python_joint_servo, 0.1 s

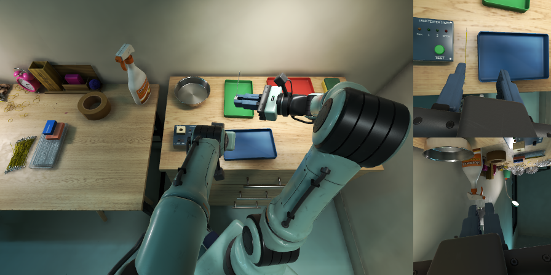R joints 36 -5 -33 123 75 77 33, 233 -421 179, 87 36 -34, -42 90 -11, 10. L joints -88 41 -32 99 11 27 -1, 195 -300 130, 22 -47 -86, -80 -59 12, 46. Torso joints 211. Camera 3 -46 715, 34 -34 -88, -71 -71 0
right.servo_j([0.624, -0.089, -0.569, 2.148, 1.304, 1.335, 0.578])
right.gripper.move(0.010)
left.servo_j([-1.541, 0.709, -0.565, 1.726, 0.187, 0.473, -0.022])
left.gripper.move(0.046)
torso.move(0.211)

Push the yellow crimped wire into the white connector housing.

right.servo_j([0.624, -0.089, -0.569, 2.147, 1.304, 1.336, 0.579])
right.gripper.move(0.006)
left.servo_j([-1.475, 0.915, -0.573, 1.437, 0.148, 0.969, 0.123])
left.gripper.move(0.050)
